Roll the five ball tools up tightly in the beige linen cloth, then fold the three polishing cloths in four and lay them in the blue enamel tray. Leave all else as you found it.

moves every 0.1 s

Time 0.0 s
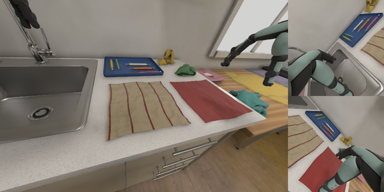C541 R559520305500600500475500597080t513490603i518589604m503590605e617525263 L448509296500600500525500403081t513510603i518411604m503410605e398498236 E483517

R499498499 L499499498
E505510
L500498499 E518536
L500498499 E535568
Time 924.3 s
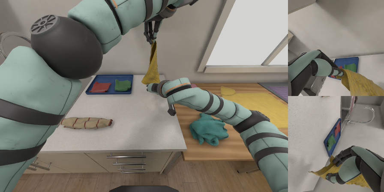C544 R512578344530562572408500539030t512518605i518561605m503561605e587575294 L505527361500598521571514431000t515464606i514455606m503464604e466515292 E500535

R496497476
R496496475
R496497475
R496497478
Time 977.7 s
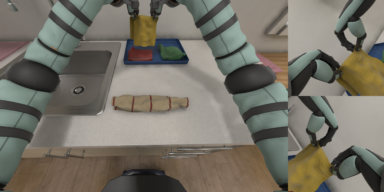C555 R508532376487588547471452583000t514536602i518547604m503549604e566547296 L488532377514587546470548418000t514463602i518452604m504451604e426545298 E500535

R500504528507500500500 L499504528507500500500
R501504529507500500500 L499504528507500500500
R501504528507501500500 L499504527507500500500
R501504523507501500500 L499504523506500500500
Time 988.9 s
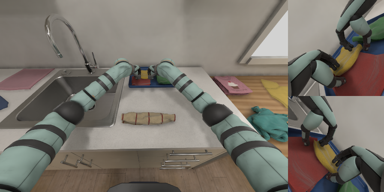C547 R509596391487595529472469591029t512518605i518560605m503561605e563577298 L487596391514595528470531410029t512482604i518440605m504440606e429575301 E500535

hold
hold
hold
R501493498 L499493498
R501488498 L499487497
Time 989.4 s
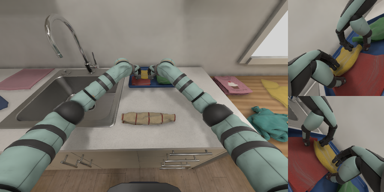C547 R509595391487595529472469591029t512518605i518560605m503561605e564577298 L487595391514595528470531410029t512482604i518440605m504440606e429574301 E500535

R501486497 L499485497
R503485496t500499500i500501500 L498485496t500501500i500499500m500499500
R511481493500499499500 L494482493500501500500
R518478490500498499500m500501500 L490479489500502501500i500499500
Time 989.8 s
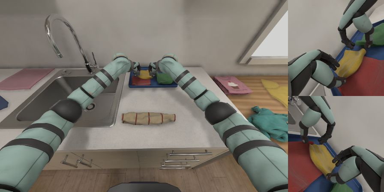C547 R511588389487595529471469590030t512518605i518561605m503561605e566575298 L486588390514595528470531410030t512482604i518439605m504439606e427572301 E500535

R521476488500498500500 L488478487500502501500t500501500
R522476487500498500500t500499500i500501500m500501500 L487478487500502501500t500501500i500499500m500499500
R526479486500498499500 L486479486500502501500
R529482485t500498500m500501500 L485481485t500501500i500499500
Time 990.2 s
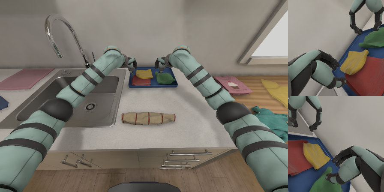C547 R520580385487595529468468589032t512517605i518562605m503562605e576573296 L481580385513595528467531411032t512483604i518438605m504438606e419570300 E500535

R530483485499499500500 L485481485500501500500
R529484486 L486483486
R518490491 L492489491500501500500
hold
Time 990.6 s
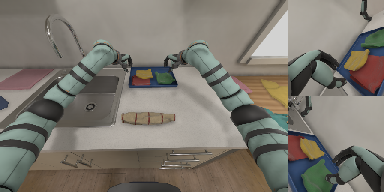C547 R532573379487595528467469589034t512516604i518562605m503563606e586572293 L475573380514595528465531412033t512483604i518438605m504438606e413569299 E500535

L499499499
hold
hold
hold
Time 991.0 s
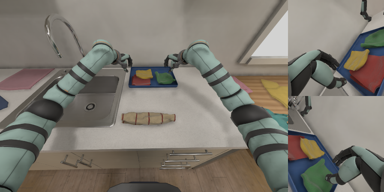C547 R533573379487595528467469589034t512516604i518562605m503563606e586572293 L475573379514595528465531412033t512483604i518438605m504438606e413569299 E500535

R496501504501500499500t501502500i500498500m500499500
R493505510502501499500t501507499i499496499m500498499 L500498499
R491507513502502500500t500505500i500495500m500495500
R491508513502502500500t500501500i500499500m500499500
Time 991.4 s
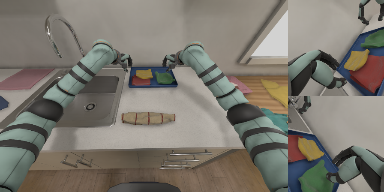C547 R530576383488595530468468589026t513520604i518558605m503560605e582572295 L475573380514595528465531412033t512483604i518438605m504438606e413569299 E500535

R491507512503502499500t500504500i500497500m500498500
R492506511503502499500t500503500i500496500m500496500
R491506511503502500500t500504500i500495500m500495500
R491507512502502500500t500504500i500495500m500495500
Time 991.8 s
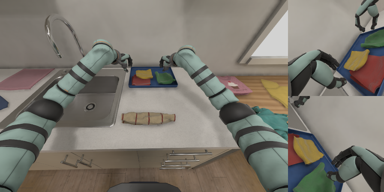C547 R527579388490594533470466589021t513523604i518555605m503557605e576573296 L475573379514595528465531412033t512483604i518438605m504438606e413569299 E500535

R492508512i500495500m500495500
R493509511t500503500i500495500m500495500
R494509510t500504500m500495500
R493509510501500500500t500504500i500497500m500495500
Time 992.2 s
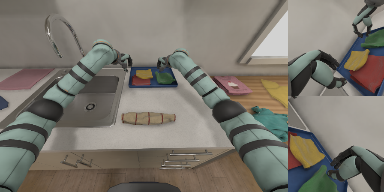C547 R524583394490594534471465589011t513527604i518549605m503551605e570572298 L475573379514595528465531412033t512483604i518438605m504438606e413569299 E500535

R494509510t500504500i500498500
R494509510t500501500m500499500
R495510506t500505499i500495499m500498499
R497510502t500501500i500499500m500499500
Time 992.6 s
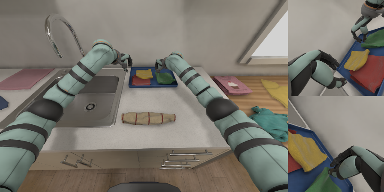C547 R521589400490593534471464589003t513531604i518546605m503547605e565572300 L475573379514595528465531412033t512483604i518438605m504438606e413569299 E500535

R499510500t500504499i500497499m500498499
R499510500t500500501i500502500m500501500
R499508500m500501500
R499505500
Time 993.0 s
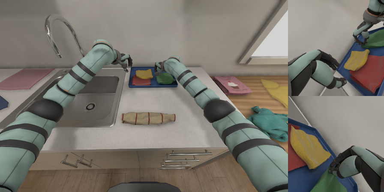C547 R520594401490593534471464589001t513533605i518546605m503547605e563573299 L475573379514595528465531412033t512483604i518438605m504438606e413569299 E500535

R499504499
R499504499
R499504500
R498504500
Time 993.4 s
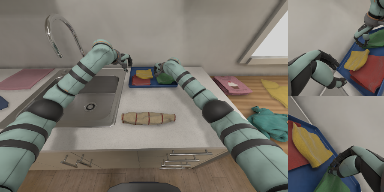C547 R519597402490593535471464589002t513532605i518547605m503547605e562573299 L475573379514595528465531412033t512483604i518438605m504438606e413569299 E500535

hold
hold
hold
hold
R501496498
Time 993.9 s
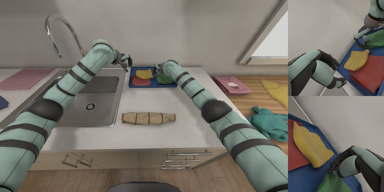C547 R519598402490593534471464589002t513532605i518547605m503547605e561573299 L475573379514595528465531412033t512483604i518438605m504438606e413569299 E500535

R501493498
R500492497
R500492497
R501490497
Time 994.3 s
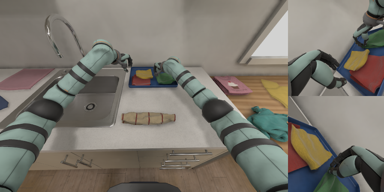C547 R519595402490593535471464589002t513532605i518547605m503547605e562573300 L475573379514595528465531412033t512483604i518438605m504438606e413569299 E500535

R501488497
R502487497
R502487496
R504486494
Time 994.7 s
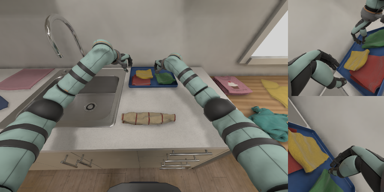C547 R520591401491593535471464589002t513532605i518547605m503547605e563571300 L475573379514595528465531412033t512483604i518438605m504438606e413569299 E500535

R506485492
R507486491
R507487491
R504492494
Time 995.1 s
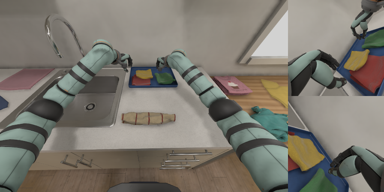C547 R523585398490593535471464589002t513532605i518547605m503547605e568572299 L475573379514595528465531412033t512483604i518438605m504438606e413569299 E500535

R501496497
hold
hold
R504492492t500497499i500502500m500502500 L498495495t500503500i500498500m500497500
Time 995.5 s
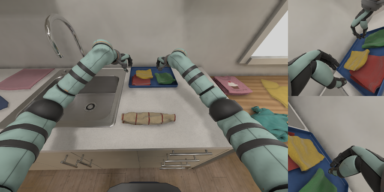C547 R523584397490593534471464589002t513532605i518547605m503547605e568571299 L475573379514595528465531412033t512483604i518437605m504438606e413569299 E500535

R508485486 L495491491
R509483484t500494499i500505500m500505500e515497498 L494489490t501504500i500496500m500496499
R509483484t500497500i500503500m500503500 L495490490i500498500m500498499
R509483485t500494500i500506500m500506500 L495490490t500504500i500496500m500496500
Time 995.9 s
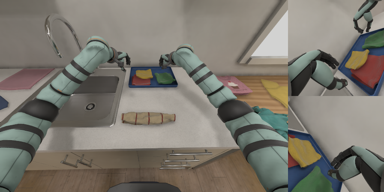C547 R527577391490593535471464589011t513528604i518551605m503551605e575571297 L472569375514595528465531412041t513487604i518434605m504434605e409568298 E500535

R508484485t500497500i500504500m500503500 L495490491t500502500i500498500m500498500
R508483485t500494500i500506500m500506500 L494490491t500504500i500496500m500496500
R508483485t500497500i500503500m500503500 L494490490t500502500i500498500m500498500
R508486482498499500500t500493500i500506500m500506500 L493491487498500500500t500505500i500496500m500496500
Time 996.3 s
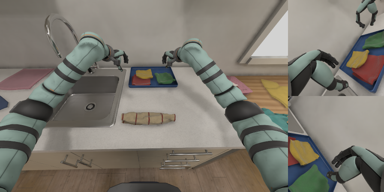C547 R530571385490593535471464589021t513523604i518556605m503557605e581570296 L470566372514595528465531412047t513490604i518431605m504430605e406567297 E500535

R510488480496499500500t500497500i500503500m500503500 L490491484497501501500t500502500i500498500m500498500
R510489479496498500500t500493500i500507500m500507500 L490491483497501501500t500505500i500495500m500496500
R509489479496498500500t500497500i500503500m500503500 L490492483497501500500t500502500i500498500m500498500
R509489479496498500500t500493500i500507500m500507500 L490492484t500505500i500495500m500495500
